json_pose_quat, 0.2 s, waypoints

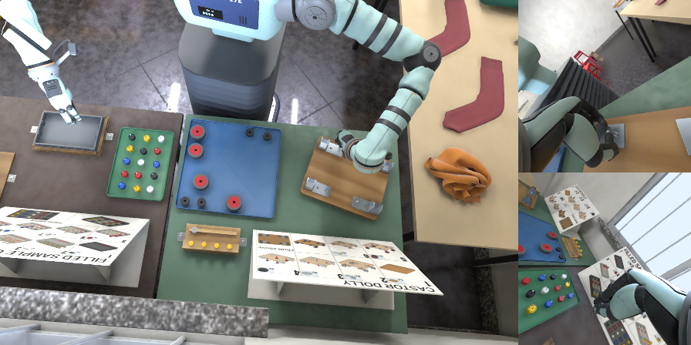R 469 -298 219, 14 10 -98, 81 57 17, 0, tips 12 34 104, 18 42 105, 4 41 105. L 296 420 43, 0 0 -100, 86 52 0, 6, tips 15 -26 91, 15 -50 92, 6 -37 53. Base. Camera 794 206 1065, -33 -2 -94, -22 97 6
{"right": {"position": [0.469, -0.298, 0.219], "rotation": [0.041, 0.459, 0.884, 0.077], "gripper": 0.000, "thumb": [0.012, 0.034, 0.104], "index": [0.018, 0.042, 0.105], "middle": [0.004, 0.041, 0.105]}, "left": {"position": [0.296, 0.420, 0.043], "rotation": [0.002, 0.492, 0.871, -0.001], "gripper": 0.006, "thumb": [0.015, -0.026, 0.091], "index": [0.015, -0.050, 0.092], "middle": [0.006, -0.037, 0.053]}, "base": [0.000, 0.000, 0.000]}

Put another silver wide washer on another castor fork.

{"right": {"position": [0.469, -0.299, 0.219], "rotation": [0.039, 0.465, 0.881, 0.077], "thumb": [0.013, 0.038, 0.103], "index": [0.017, 0.039, 0.105], "middle": [0.004, 0.040, 0.105]}, "left": {"position": [0.293, 0.422, 0.037], "rotation": [-0.001, 0.496, 0.868, 0.000], "gripper": 0.000, "thumb": [0.015, -0.034, 0.087], "index": [0.016, -0.042, 0.088], "middle": [0.006, -0.036, 0.054]}}
